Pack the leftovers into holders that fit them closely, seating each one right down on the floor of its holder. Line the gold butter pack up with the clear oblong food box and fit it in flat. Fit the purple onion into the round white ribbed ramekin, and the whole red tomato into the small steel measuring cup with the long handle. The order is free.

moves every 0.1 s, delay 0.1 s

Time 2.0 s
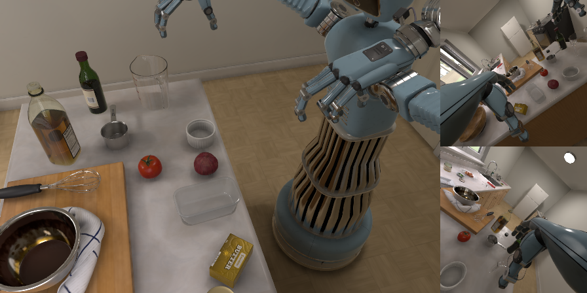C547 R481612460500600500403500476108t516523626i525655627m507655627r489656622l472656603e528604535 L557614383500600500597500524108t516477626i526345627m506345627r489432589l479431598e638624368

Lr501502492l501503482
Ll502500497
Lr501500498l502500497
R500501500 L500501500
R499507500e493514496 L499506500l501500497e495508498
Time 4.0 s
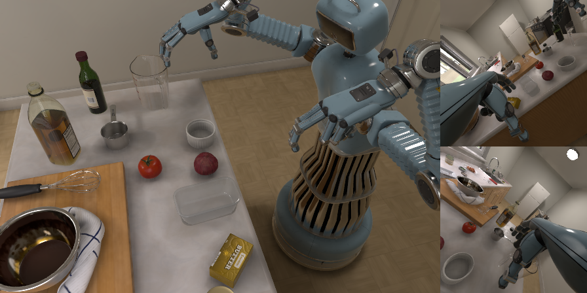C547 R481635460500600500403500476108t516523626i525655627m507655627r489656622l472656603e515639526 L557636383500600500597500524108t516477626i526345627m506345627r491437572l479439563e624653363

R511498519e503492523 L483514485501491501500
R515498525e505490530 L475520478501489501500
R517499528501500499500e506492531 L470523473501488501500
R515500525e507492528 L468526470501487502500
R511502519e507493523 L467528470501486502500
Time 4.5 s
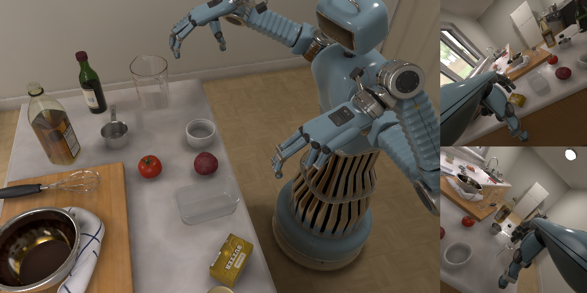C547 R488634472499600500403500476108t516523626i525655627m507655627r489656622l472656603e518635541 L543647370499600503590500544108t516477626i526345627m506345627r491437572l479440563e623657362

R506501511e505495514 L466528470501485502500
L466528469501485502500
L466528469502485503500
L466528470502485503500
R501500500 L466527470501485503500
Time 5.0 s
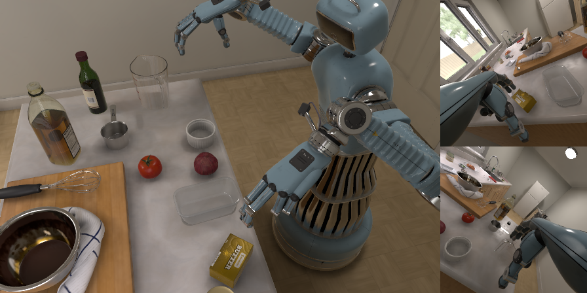C547 R490634475500600501403500476108t516523626i525655627m507655627r489656622l472656603e519634544 L524663353496600506574499567108t516477626i526345627m506345627r491437572l479440563e622650364

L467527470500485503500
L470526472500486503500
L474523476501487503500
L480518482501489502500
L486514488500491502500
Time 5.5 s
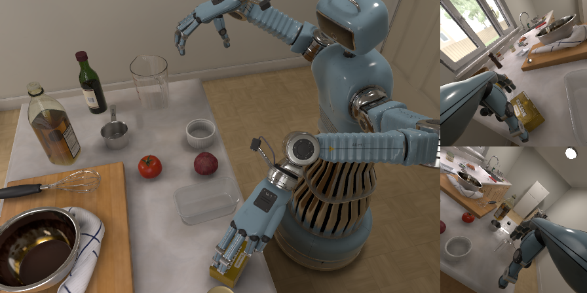C547 R490635475500600501403500476108t516523626i525655627m507655627r489656622l472656603e519634544 L509676339492599507555499583108t516477626i526345627m506345627r491437572l479439563e611628374

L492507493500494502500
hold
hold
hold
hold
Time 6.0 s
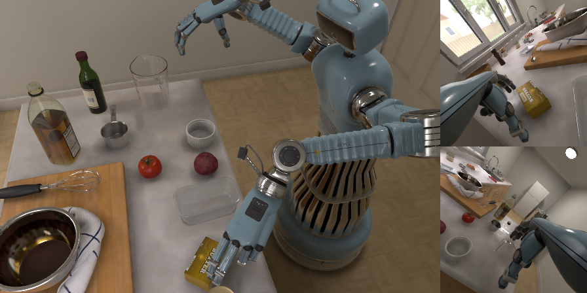C547 R490634475500600501403500476108t516523626i525655627m507655627r489656622l472656603e519634544 L507678337490599506551499586108t516477626i526345627m506345627r491437572l479439563e607626376

L499500500
L491499499499499499500
L481497498498499497500
L473497498497499495500e463495516
L470498498496498495500e460504513
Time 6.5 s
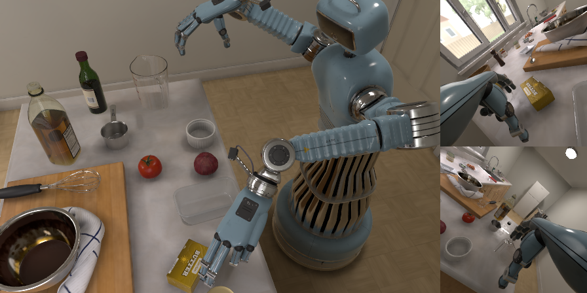C547 R490635475500600501403500476108t516523626i525655627m507655627r489656622l472656603e519634544 L500677336494600504549499587108t516477626i526345627m506345627r491437572l479440563e596624381

L475502498497498496500e466508510
L482503498497499496500e475510507
L491501499
hold
L500499500
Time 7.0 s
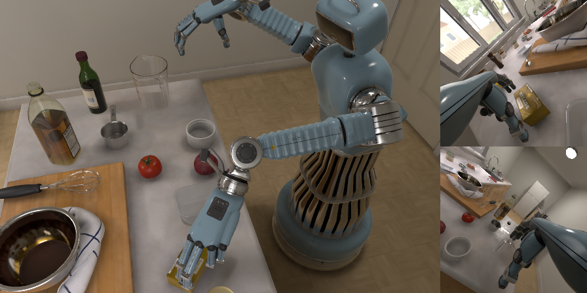C547 R490635475500600501403500476108t516523626i525655627m507655627r489656622l472656603e519634544 L492678335500600500548500588108t516477626i526345627m506345627r491437572l479439563e585627384

hold
R500500501 L499499500
L492495499500499500500e490504503
L485492499500498500500e482514502
L483497499500498500500e481521499
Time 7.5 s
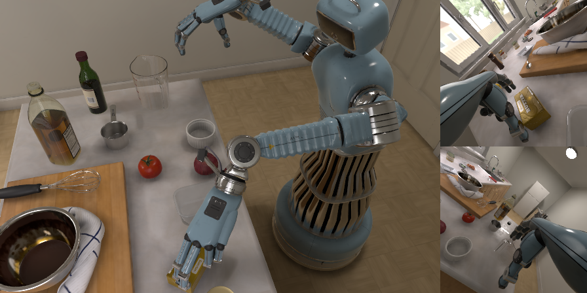C547 R490634475500600501403500476108t516523626i525655627m507655627r489656622l472656603e519634544 L488676335500600500547500588108t516477626i526345627m506345627r491437572l479439563e581630385

L486503498499498500500e484528494
R501499499 L493503498499498501500e490522493
L499502498
L500500500500500500500
hold
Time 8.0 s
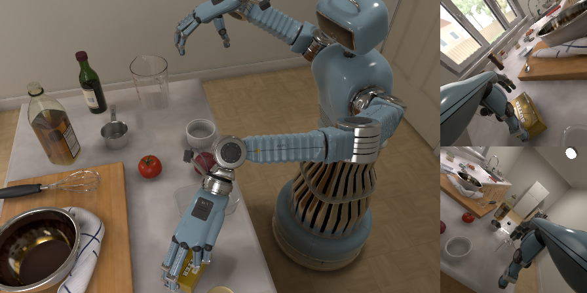C547 R490634475500600501403500476108t516523626i525655627m507655627r489656622l472656603e519634544 L484678334500600500544500590108t516477626i526345627m506345627r491437572l479439563e576638383

R500500501 L500500500
hold
L501504500
L500510501
L500515501
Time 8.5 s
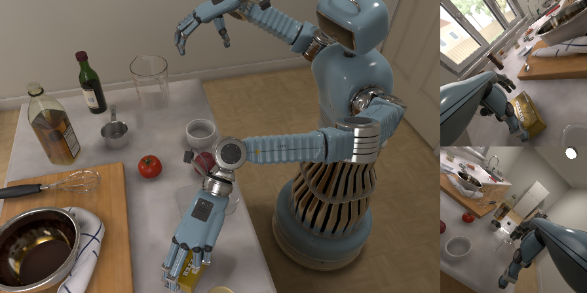C547 R490634475500600501403500476108t516523626i525655627m507655627r489656622l472656603e519634544 L484680334500600500544500590108t516477626i526345627m506345627r491437572l479439563e576639383

L501517501
L501513500
L501508500
L500504500
hold
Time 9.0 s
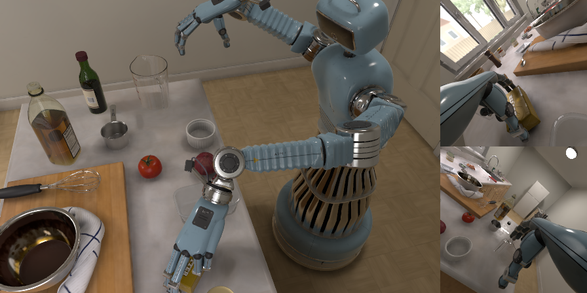C547 R490634475500600501403500476108t516523626i525655627m507655627r489656622l472656603e519634544 L484686334500600500544500590108t516477626i526345627m506345627r491437572l479439563e577640382

hold
hold
hold
L501499501
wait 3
L502499504t500495500i500505500m500505500
L504499507
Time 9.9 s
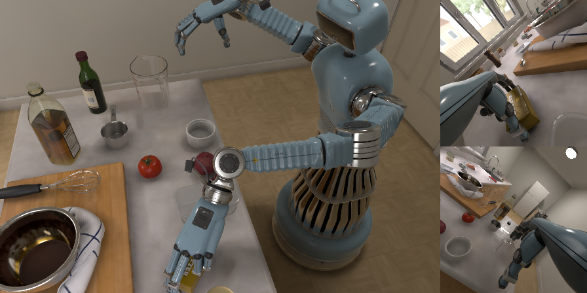C547 R490634475500600501403500476108t516523626i525655627m507655627r489656622l472656603e519634544 L484686335500600500544500590108t516477626i526345627m506345627r491437572l479439563e577640382

Lt500495500i500505500m500505500
Lt500496501i499500500m501500500
Lt500496502i500499500m500499500
Lt500496500m500499500
Lt500494499
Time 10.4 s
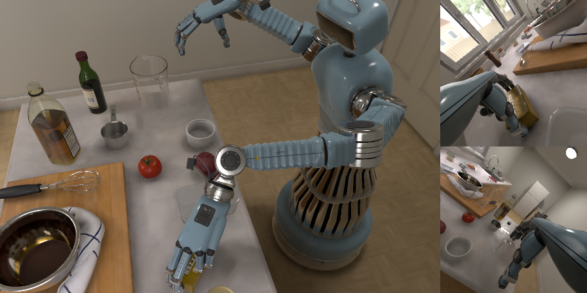C547 R490634475500600501403500476108t516523626i525655627m507655627r489656622l472656603e519634544 L485686336500600500544500590104t516469628i525349627m507349627r491437572l479439563e578639381

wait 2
Lt500500502m500501500
Lt500500503i500503501m500503501r499500499l501500498
Lt500497500i500505502m500505501r499501496l501500496
Lt500493500i499508502m500507501
Lr500500496l501500496
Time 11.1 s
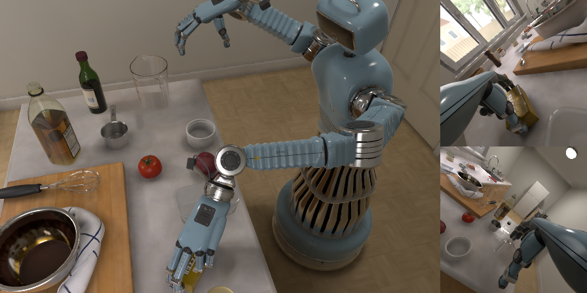C547 R490634475500600501403500476108t516523626i525655627m507655627r489656622l472656603e519634544 L485686336500600500544500590097t516464628i526351628m507351628r490437569l479439561e578639381

Lt500494502m500506501r500500496l501500496
Li500505501r500500496
L501499501t500493502r500500496l501500497
L501495501r500500496l500500497
L500490500l500500497
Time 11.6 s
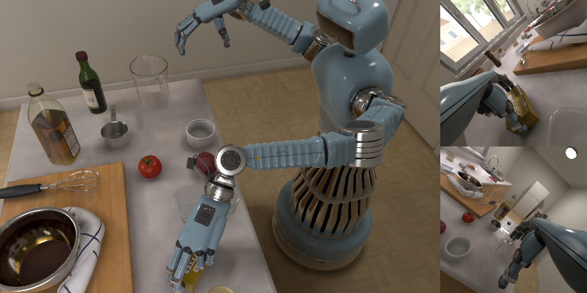C547 R490634475500600501403500476108t516523626i525655627m507655627r489656622l472656603e519634544 L485686336501600500544500590096t516464629i526352628m507352628r491438563l479439555e578639381

L500481500500504501500r499500497l500500497
L501474502500508501500
L503466507500511500500r499499498l500499498
L503463514500514500500
L506469524500515500500
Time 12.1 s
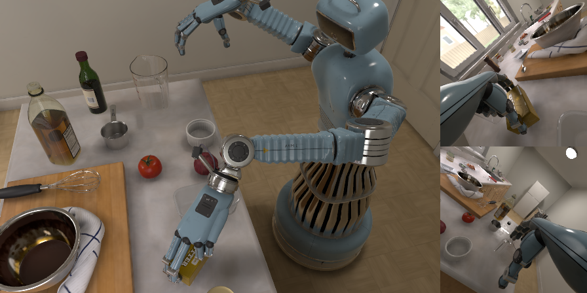C547 R490634475500600501403501476108t516523626i525655627m507655627r489656622l472656603e519634544 L486673338500600500556500583097t516465629i526352628m507352628r490438559l478438552e584635380

L508479532500516500500r500498499l501499499
L509488537500517500500
L509495540500517500500
L510498541501517500500e520505489
L510500540501517500500
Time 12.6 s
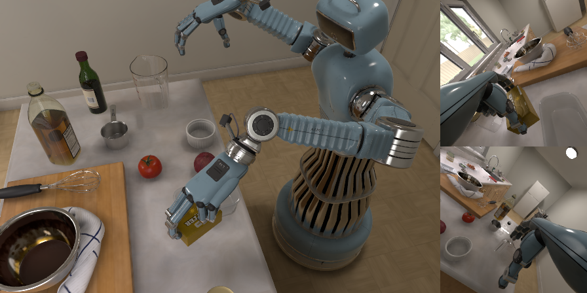C547 R490634475500600501403501476108t516523626i525655627m507655627r489656622l472656603e519634544 L490665357500600499579501561097t516465629i526352628m507352628r491436558l478437551e596634375

L509501536501516500500
L507501533501516500500
L506502526501514499500
L505502518501511499500
L503501510501507500500
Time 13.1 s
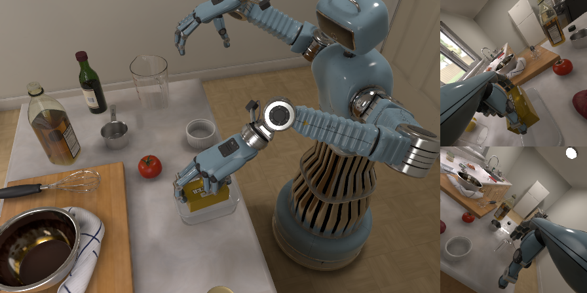C547 R490634475500600501403501476108t516523626i525655627m507655627r489656622l472656603e519634544 L494666374500600499593500536097t516465629i526352628m507352628r491436558l478437551e603635372

hold
hold
hold
L500503500
L500508500
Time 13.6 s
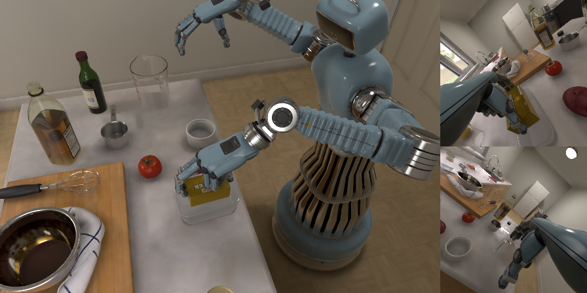C547 R490634475500600501403500476108t516523626i525655627m507655627r489656622l472656603e519634544 L494667376500600500595500532097t516465629i526352628m507352628r491436558l478437551e603636371

L500513500
L500516501
L501519501
L501520500
L501518500
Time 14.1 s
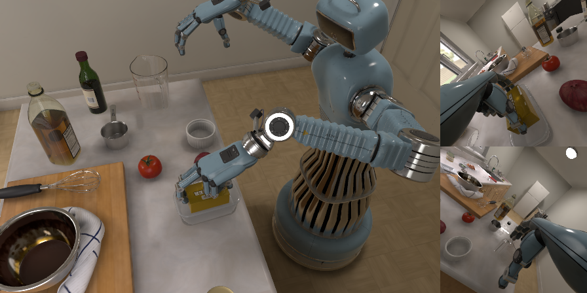C547 R490634475500600501403500476108t516523626i525655627m507655627r489656622l472656603e519634544 L494676376500600500595500532097t516465629i526352628m507352628r491436558l478437551e604637370

L501515500
L500509501
L500505500
L501502501
L501500501
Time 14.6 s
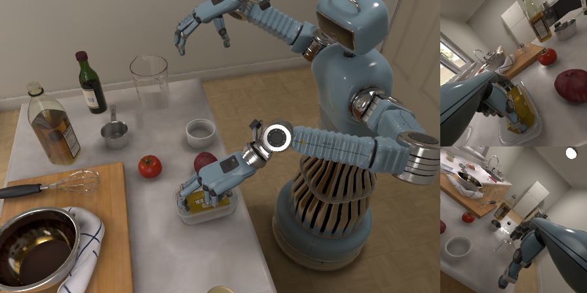C547 R490634475500600501403500476108t516523626i525655627m507655627r489656622l472656603e519634544 L494683376500600500595500532097t516465629i526352628m507352628r491436558l478437551e604638370

hold
hold
Lt500496500i500503501m500503500
L500498500t501500500i500500499m500500501
Lt500501498i500499500m500499500
hold
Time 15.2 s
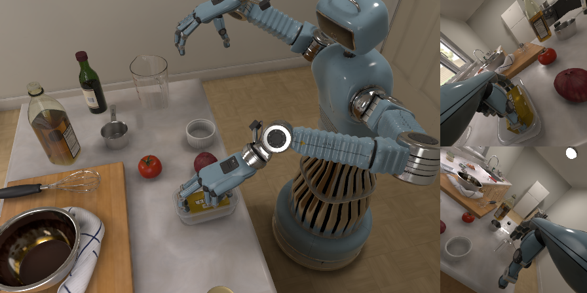C547 R490634475500600501403500476108t516523626i525655627m507655627r489656622l472656603e519634544 L494683376500600500595500532098t516465629i526351627m507351628r491436558l478437551e604638370

L501498501t500501498
Lt500500499
hold
Rr500498501
Rr499479504l501490507
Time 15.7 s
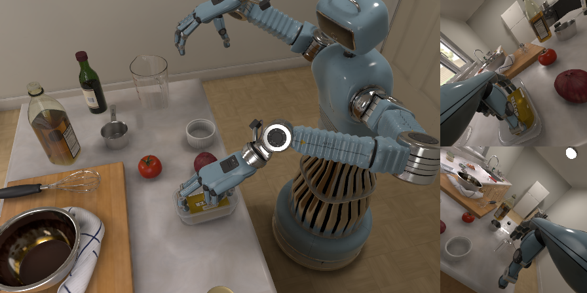C547 R490634475500600501403500476108t516523626i525655627m507655627r489656623l472656603e519634544 L494682376500600500595500532099t516465627i526350628m507350628r491436558l478437551e604638370

Ri501500500r500432492l504453517 Lr501500500l499500500
Rr501419466l508417496
Rr502437448l507421461 Lt500501499
Rr502474463l503455448
Rr501492481l500490465 Lr499500500l501500500
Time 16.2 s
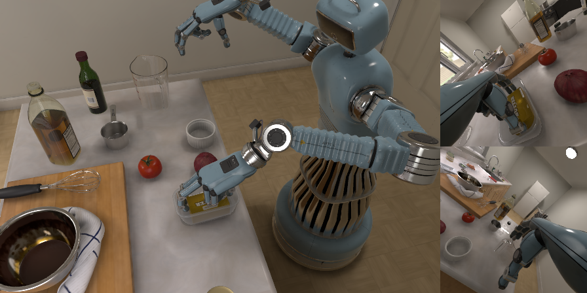C547 R490634475500600501403500476108t516522626i526655627m507655627r490565579l479562579e519634544 L494682376500600500595500532098t516465626i526350628m507351628r492436558l477437551e604638370

Rr500498494l501498488 Lt500501500i500502500
Rr500499497l501500497
Rr500500498l501500497 Li500501500
R500501498t500505500i500495500m500495500r500500498l501500496 L500499500
R501506489500498500500e501497498 L500493500
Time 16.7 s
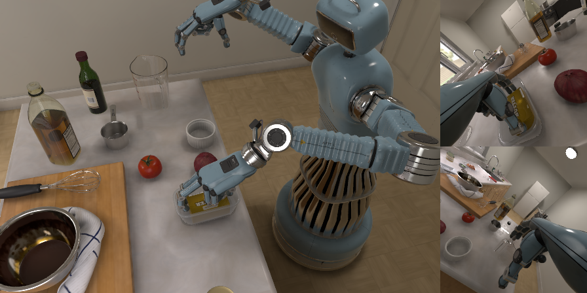C547 R490635475500600501403500476108t516524627i526654627m507654627r490563572l479561564e519634544 L494682376500600500595500532099t516466626i526351628m507351628r491436558l478437551e604638370

R501511478500496500500i500495500m500495500e503493499 L501485500t500500501i500501500
R502516469500495500500t500503501i500498501r500500499l501500499e504489494 L501475500t500502501m500501500r500500502l501500502
R502521462499495500500t500500499i499500500m500499500r500500501l501500500e501493487 L500466500t500503500i500499500r500501506l500500504
R501524458499494500500t500501500i500500499r500500501e496501479 L500460500t500504500i500499500r500503507l501502507
R501524456499494500500i500500499e493507473 L502456500t500503499m500500499r500500508l500501504
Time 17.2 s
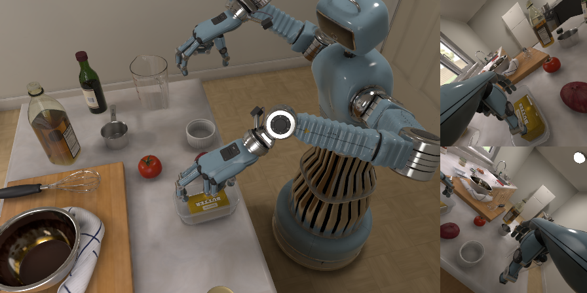C547 R490645457500600501406501467104t516529626i525649628m506649627r491563572l479561563e519631538 L494667375500600500595500532101t516469627i526351628m507351628r491438563l478438555e603635372

R502524455499494500500e493510472 L508454499l502502505
R502525455499493500500 L516458497r499498504l502501504
R502524455499493500500 L528471494r499500503l502501504
R502524456499493501500 L538483491r500500503l501500502
R503525456500494501500 L542494490r500500502l500499502
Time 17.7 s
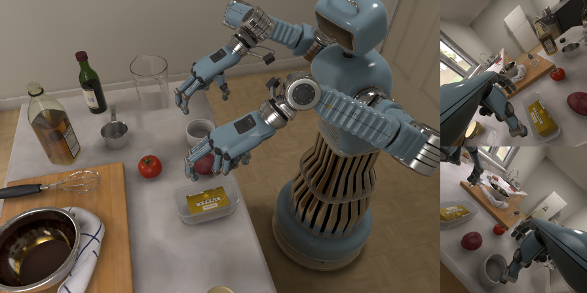C547 R491658432501600501411501455104t516529627i525649627m506649627r491563572l479561563e516637521 L506649373499600500595501532103t516471626i526351628m507351627r490437570l480440562e610634371

R502525456499494501500 L540501491
R501524460499494501500 L533504493
R501522466499494500500 L525504495l501500500
R501518474499495500500 L513502497
R500513483499496501500 L504501499
